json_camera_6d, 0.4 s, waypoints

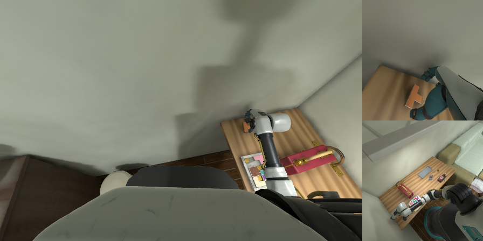R 377 15 782, 0 50 87, 9 -86 50, 81, tips 15 -1 124, 23 95 125, 7 95 125, -10 40 66, -22 39 59. Base. Camera 1544, 0 -50 -86
{"arm": {"position": [0.377, 0.015, 0.782], "rotation": [-0.996, -0.076, 0.046, 0.089, -0.864, 0.496], "gripper": 0.081, "thumb": [0.015, -0.001, 0.124], "index": [0.023, 0.095, 0.125], "middle": [0.007, 0.095, 0.125], "ring": [-0.010, 0.040, 0.066], "little": [-0.022, 0.039, 0.059]}, "base": [0.000, 0.000, 0.000]}

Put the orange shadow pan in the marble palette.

{"arm": {"position": [0.377, 0.033, 0.812], "rotation": [-0.996, -0.077, 0.047, 0.090, -0.863, 0.497], "gripper": 0.081, "thumb": [0.015, -0.001, 0.124], "index": [0.023, 0.095, 0.125], "middle": [0.007, 0.095, 0.125], "ring": [-0.010, 0.040, 0.066], "little": [-0.021, 0.039, 0.059]}, "base": [0.000, 0.000, 0.000]}
